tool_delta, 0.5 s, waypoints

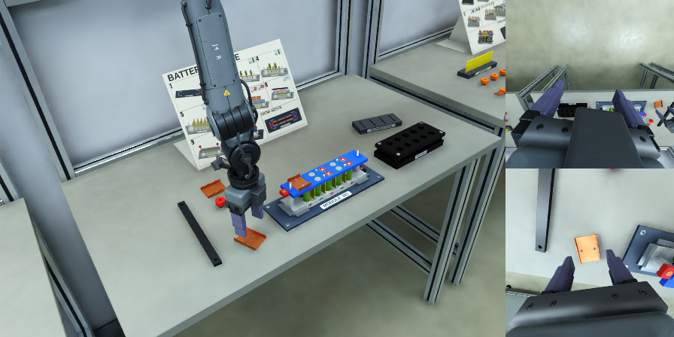R -61 689 724, 1 100 0, 56 0 83, 60. L 498 418 695, 0 100 0, -94 0 -35, 94. Base. Camera 747, -5 59 80, 100 8 0

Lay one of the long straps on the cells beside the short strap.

R501496542500501502500 L500500500 B500500500
